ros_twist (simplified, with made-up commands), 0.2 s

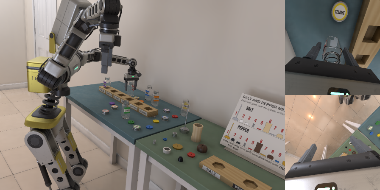R 331 -440 441, 0 0 -100, 0 100 0, 110. L 406 554 57, 0 0 -100, -85 -53 0, 71. Base. Camera 441 -1345 644, 3 95 -32, 100 0 10

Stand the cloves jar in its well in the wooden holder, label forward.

right_twist: {linear: {x: 0.000, y: 0.000, z: 0.000}, angular: {x: 0.00, y: 0.00, z: 0.00}}
right_gripper: {position: 0.110}
left_twist: {linear: {x: 0.000, y: 0.000, z: -0.003}, angular: {x: 0.00, y: 0.00, z: 0.00}}
left_gripper: {position: 0.036}
cmd_vel: {linear: {x: 0.000, y: 0.000}, angular: {z: 0.00}}
